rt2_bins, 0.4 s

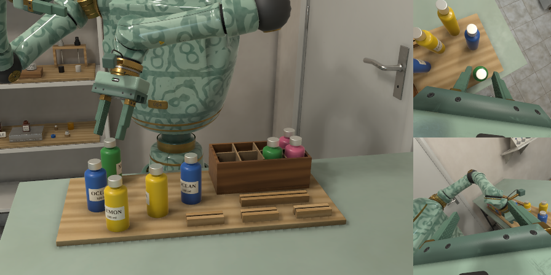R 413 -86 1226, -2 98 -18, 98 -2 -19, 110. L 544 44 981, 47 -11 -88, -23 -97 0, 46. Base. Camera 1441 506 1370, -89 -25 -38, -27 96 1

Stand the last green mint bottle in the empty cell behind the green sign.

0 128 128 128 128 128 128 0 129 127 117 128 128 128 147 128 128 128
